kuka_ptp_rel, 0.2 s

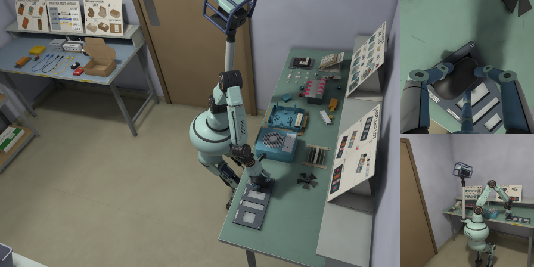R joints 47 22 121 59 32 -46, 350 -283 39, 38 8 -92, 59 -79 17, 50, tips 0 -38 147, 20 11 143, -33 19 147. Torso joints 196. Base. Camera 849 -1249 1569, -47 53 -71, 85 50 -18

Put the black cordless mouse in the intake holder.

PTP_REL {A1 0.48, A2 -0.06, A3 2.07, A4 7.37, A5 -1.04, A6 -8.22}
GRIP(34.5)
